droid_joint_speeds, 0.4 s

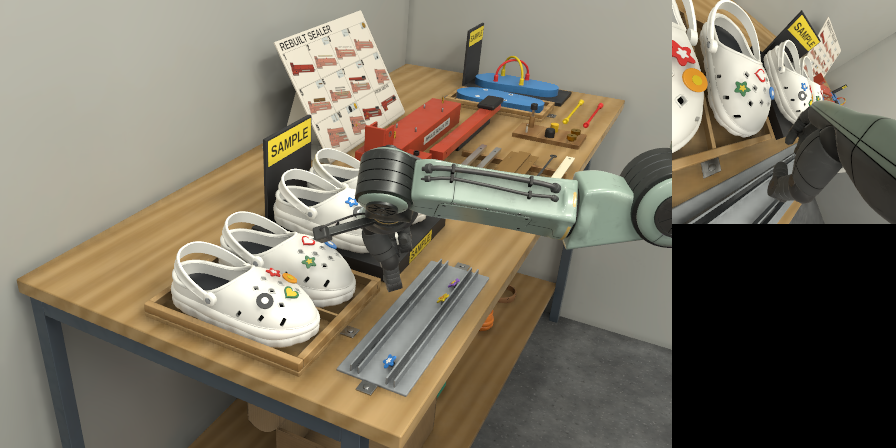R joints -32 18 78 -42 -99 67, 573 142 47, -16 -21 -96, 69 -72 4, 21, tips 22 29 129, 22 84 131, 8 52 89, -14 48 79. Torso joints 772. Base. Camera 77 963 644, 52 -71 -47, -80 -60 2

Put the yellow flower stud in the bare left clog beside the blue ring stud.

[0.16, 0.16, -0.35, 0.12, -0.41, 0.28, 0.82, 0.000, 0.000, 0.000, 0.000, 0.000, 0.000, 0.000, 0.000, 0.000, 0.000, 0.000, 0.000, 0.000, 0.000, 0.000, 0.000]
